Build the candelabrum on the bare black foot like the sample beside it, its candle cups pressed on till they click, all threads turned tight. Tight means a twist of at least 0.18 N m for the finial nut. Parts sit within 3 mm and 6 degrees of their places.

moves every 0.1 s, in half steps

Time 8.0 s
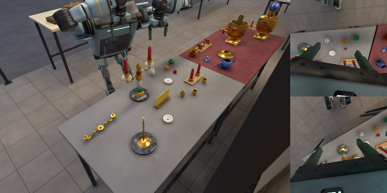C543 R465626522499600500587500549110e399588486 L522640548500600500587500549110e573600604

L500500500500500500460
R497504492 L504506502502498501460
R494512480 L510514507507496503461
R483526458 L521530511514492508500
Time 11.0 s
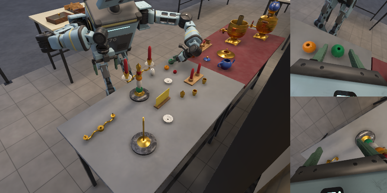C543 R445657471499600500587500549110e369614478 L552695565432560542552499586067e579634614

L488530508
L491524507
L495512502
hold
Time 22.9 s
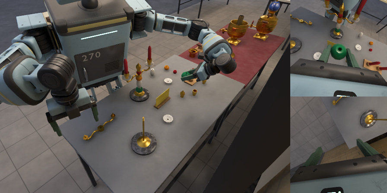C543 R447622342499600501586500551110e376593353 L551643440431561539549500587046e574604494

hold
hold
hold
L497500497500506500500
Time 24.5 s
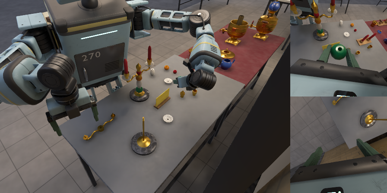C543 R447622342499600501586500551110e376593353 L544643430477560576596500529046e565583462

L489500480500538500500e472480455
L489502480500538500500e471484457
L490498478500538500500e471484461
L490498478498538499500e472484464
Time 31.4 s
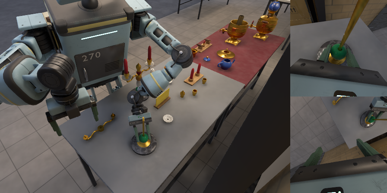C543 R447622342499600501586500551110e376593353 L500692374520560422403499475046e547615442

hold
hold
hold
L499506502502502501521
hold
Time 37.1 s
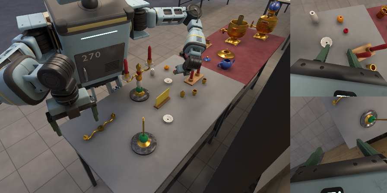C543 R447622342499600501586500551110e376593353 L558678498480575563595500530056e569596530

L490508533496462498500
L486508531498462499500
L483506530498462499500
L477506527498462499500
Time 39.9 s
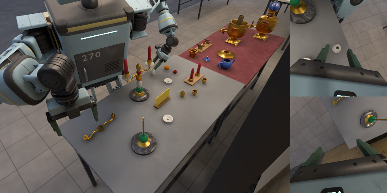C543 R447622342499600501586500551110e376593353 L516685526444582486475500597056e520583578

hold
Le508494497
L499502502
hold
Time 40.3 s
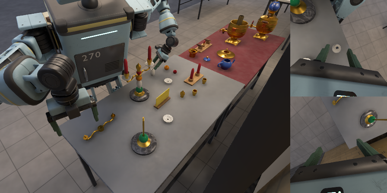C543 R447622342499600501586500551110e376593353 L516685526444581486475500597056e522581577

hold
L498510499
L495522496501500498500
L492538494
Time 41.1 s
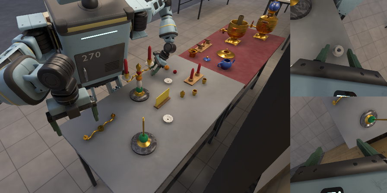C543 R448622342499600501586500551110e376593353 L513697524444582486475499597056e530589574

L492524499
L496512498
hold
L500500500
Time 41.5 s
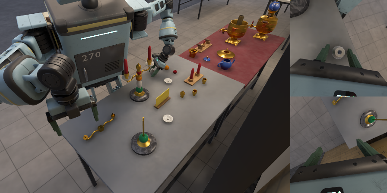C543 R447622342499600501586500551110e376593353 L512700524444582486475500597056e532591573

L500500500501500498470
hold
hold
hold
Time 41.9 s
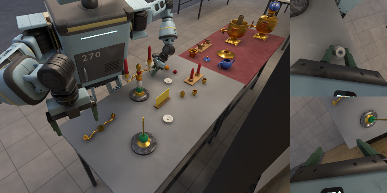C543 R447622342499600501586500551110e376593353 L512700524445582487475499597035e532591573

L500498500
L500484500
L503468497
L515456487e481478509
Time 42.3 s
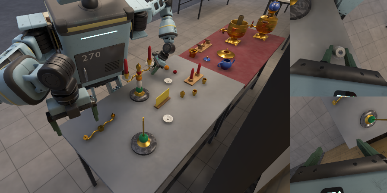C543 R447622342499600501586500551110e376593353 L512696524445583487475499597035e531588574

L532452472
L553458453
L571470437499500502500e542512479
L581476429e548526475
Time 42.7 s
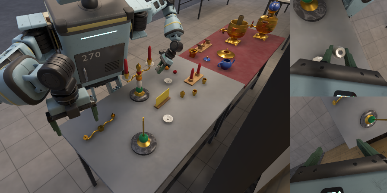C543 R447622342499600501586500551110e376593353 L524687513445582487475499597035e534587572

L581476429
L581474430
L579476430
L579476428e555520454
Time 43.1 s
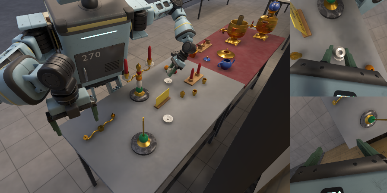C543 R447622342499600501586500551110e376593353 L541682497444582487476499597035e546591564

L578474427e551520452
L568470423e552514446
L552464416e550510445
L524456410
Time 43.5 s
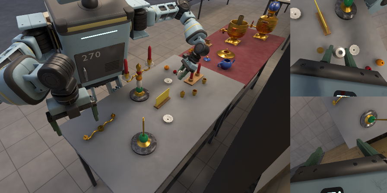C543 R448622342499600501586500551110e376593353 L554675480445582486476500597035e557595552

L494452408
L462454416
L441454424
L428456434
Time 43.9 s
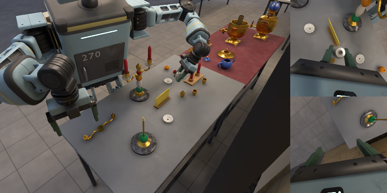C543 R447622342499600501586500551110e376593353 L545665462445582487476499597035e563595543

L423456436
L425458432
L426462429
L429466423
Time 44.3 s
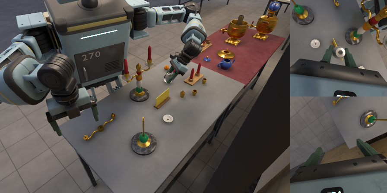C543 R447622342499600501586500551110e376593353 L529656448445582487476499597035e569594532

L433470418
L439474415
L443476410e523486392
L449480406e515482386
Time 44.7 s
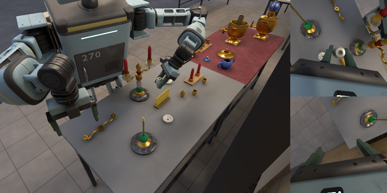C543 R448623342499600501586500551110e376593353 L515651430445582487476499597035e574592510

L453484403498498499500e506484387
L455484402e496488389
L455488402e488492388
L455486402e480492391
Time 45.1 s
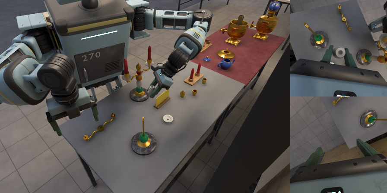C543 R448622342499600501586500551110e376593353 L505648409445582486475499597035e574589485

L456488400e472492394
L458486401e465494400
L457488403e459496404
L458490405e455500408
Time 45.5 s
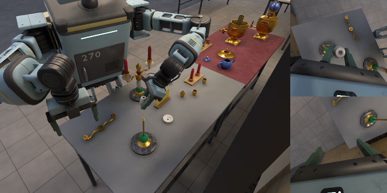C543 R447622342499600501586500551110e376593353 L495645388445582487475499597035e566588463

L460488411e453500418
L470490433
L482494455
L494498480
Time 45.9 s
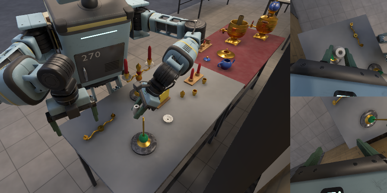C543 R447622342499600501586500551110e376593353 L489644375445582486475499597035e558588450

L499498493
hold
hold
hold
L513506506
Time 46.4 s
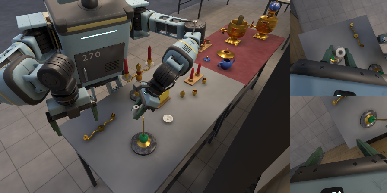C543 R447622342499600501586500551110e376593353 L489644374445582486475500597035e557588449

L526512509502500501500
L532516512504500502500
L528516510
L519518506
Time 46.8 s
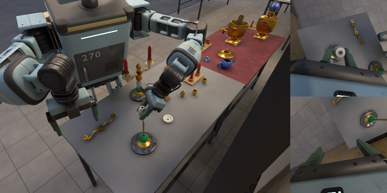C543 R448622342499600501586500551110e376593353 L495647376444582487475498597035e560591452

L507524503
L502536501
L500550500
L500568500e495530491
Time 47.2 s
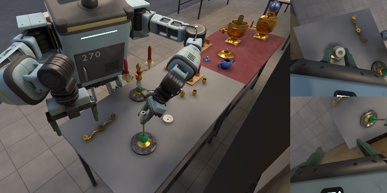C543 R447622342499600501586500551110e376593353 L496656376444582487475498597035e560595452

L500582500e491536490
L499588502
L500582500500500500500
L501578503
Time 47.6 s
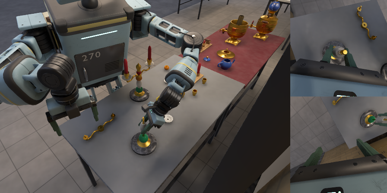C543 R447622342499600501586500551110e376593353 L496674376444582488475497597035e557604451

L500564500
L499542502
L499524502
L499510502
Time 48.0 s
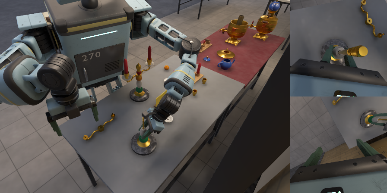C543 R447622342499600501586500551110e376593353 L496682376444582487475498597035e556611450

hold
hold
hold
L499506502501500498520
hold
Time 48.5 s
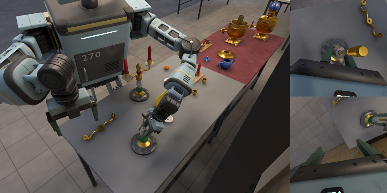C543 R447622342499600501586500551110e376593353 L496682376444582488475497597037e555611450

hold
hold
L501494498
L506484501
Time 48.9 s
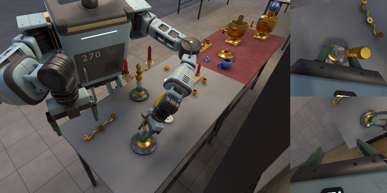C543 R447622342499600501586500551110e376593353 L496683377444582488475497597055e555611450

L511468505500500500504e512476507
L524454519e525464522
L538450538501500498500
L551470564502500494500
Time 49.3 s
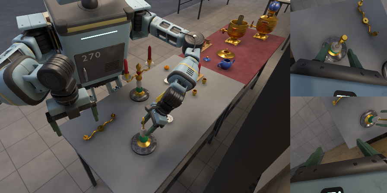C543 R447622342499600501586500551110e376593353 L501674381445583488475498597059e561604455

L555494583502502490500
L558510593502502490500
L560510594502500490500e536480583
L560510594504500491500e530480585
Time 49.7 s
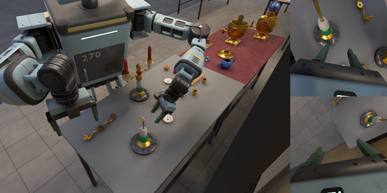C543 R447622342499600501586500551110e376593353 L514675399451587489475498597059e570600472

L559508591504500491500e526484586
L558512593504502491500e520490589
L560510594502502490500e515490591
L560508594502500490500
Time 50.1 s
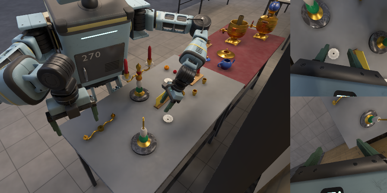C543 R448622342499600501586500551110e376593353 L527676419458590490475499597059e574597491

L559512595504500491500
L559508591504500491500
L559510591504500491500
L558510593505502489500
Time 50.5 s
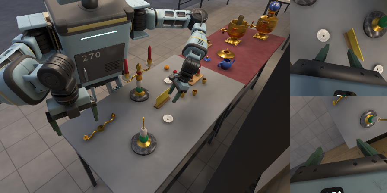C543 R447622342499600501586500551110e376593353 L540679439464593492475499597059e574596513

L558510593503502488500
L554510596502500490500
L548510600504500491500
L539510602505500489500
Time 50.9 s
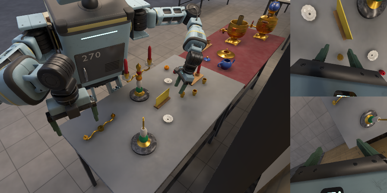C543 R447622342499600501586500551110e376593353 L552681459471596494475499597059e568596533

L530508602503500488500
L517508606502500490500e444496593
L505508609502502490500e431500592
L492508608503500488500e423500586
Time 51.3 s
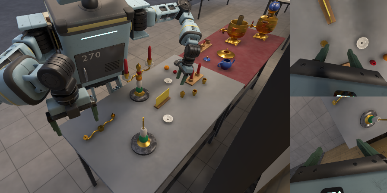C543 R447622342499600501586500551110e376593353 L556682482479598495476500597059e556595553

L482508606505500489500e418492582
L476508605504500491500
L474506604502500490500
L472508605504500491500e406470560
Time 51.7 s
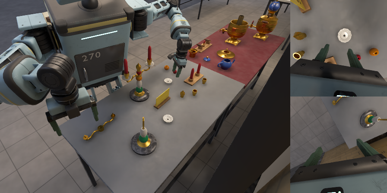C543 R447622342499600501586500551110e376593353 L552684505487599497475500597059e537591570

L472506604504500491500e403468552
L472506604502500490500e412450536
L472506605502500490500e436422516
L473506602502502490500e461408498
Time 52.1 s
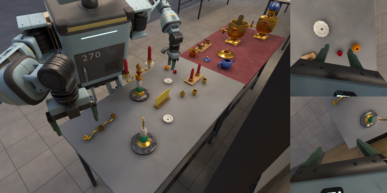C543 R447622343499600501586500551110e376593353 L546686527495600499475500597059e519580578

L476506596504500491500e482414486
L481504573503500493500e496436483
L488500547e506458485
L494500524501500498500e512476488
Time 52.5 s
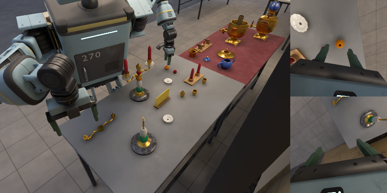C543 R447622342499600501586500551110e376593353 L542686543500600500476500597059e517566575

Le516486489
hold
Le514492493
hold
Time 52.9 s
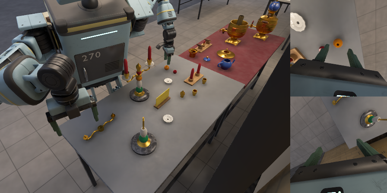C543 R447622342499600501586500551110e376593353 L542687544500600500476500597059e520563573

hold
hold
hold
L500512500
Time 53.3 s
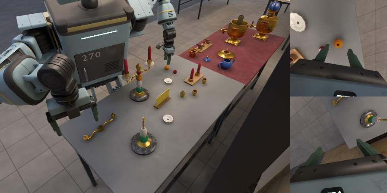C543 R447622342499600501586500551110e376593353 L542687544500600501476500597059e521563573

L501524498
L503538497
L503548497
L501550498
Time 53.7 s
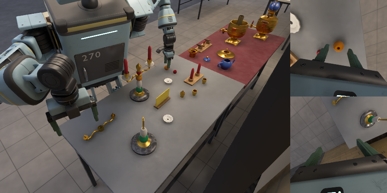C543 R447622342499600501586500551110e376593353 L543696544500600500476500597059e524571574

L500542500
L500534500
L500526500
L498514499
